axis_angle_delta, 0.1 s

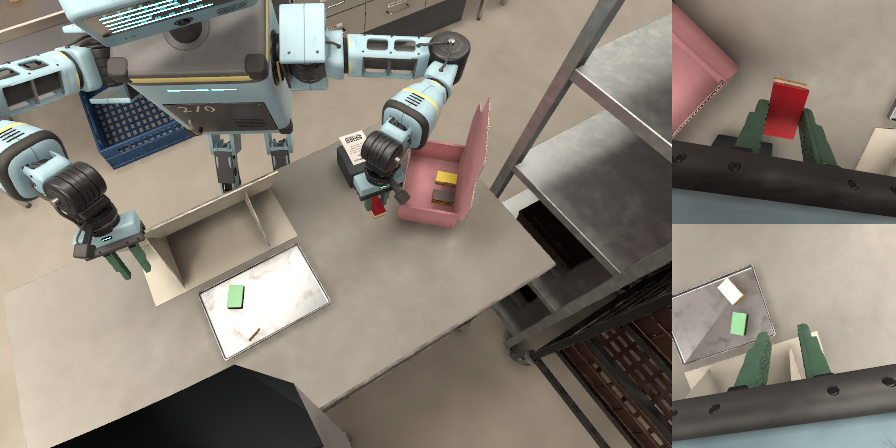R 572 -99 261, 36 15 -92, 39 -92 0, 30. L 342 416 129, 1 0 -100, 37 -93 1, 34. Base. Camera 878 330 1010, -47 -2 -88, 1 100 -2

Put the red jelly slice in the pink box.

right position: 0.0 0.0 0.0
left position: -5.1 4.5 0.0; rotation: 0.02 0.03 1.00 14.5; gripper: 3.2
base: 0.0 0.0 0.0
